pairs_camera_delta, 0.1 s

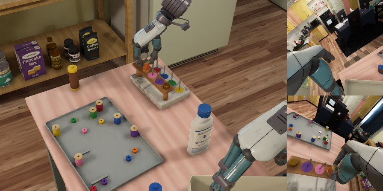R 9 -133 1433, -2 72 69, -95 20 -23, 10, tips 22 36 153, 24 78 155, 9 56 79. L 194 140 670, -1 73 68, 88 -31 35, 119, tips 22 14 152, 30 -130 154, 6 -130 154. Base. Camera 1886, 2 -73 -68

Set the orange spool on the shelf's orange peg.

R: position x=+0 y=+0 z=+0 grip=+2 thumb thumb_x=+0 thumb_y=-2 thumb_z=+0 index index_x=+0 index_y=+2 index_z=+0 middle middle_x=+0 middle_y=+0 middle_z=+0 | L: position x=+0 y=+0 z=+0 | base forward=+0 left=+0 turn_left=+0.0
